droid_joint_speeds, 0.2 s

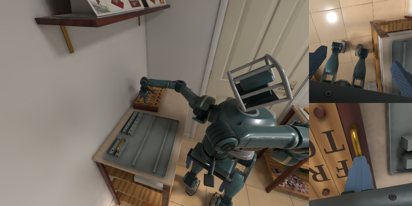R joints 96 128 -87 74 -95 96 10, 38 -738 92, 0 0 -100, 90 43 0, 0. L joints 138 -9 -127 46 -28 99 -136, 479 -32 360, 0 0 -100, 0 -100 0, 110. Torso joints 361. Base. Camera 766 -12 854, -61 -51 -60, -64 77 -1

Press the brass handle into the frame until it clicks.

[0.04, -0.01, -0.14, -0.04, 0.01, -0.10, -0.02, 1.00, -0.01, -0.03, 0.00, -0.06, 0.00, 0.03, 0.00, 0.00, -0.003, 0.000, 0.000, 0.00]
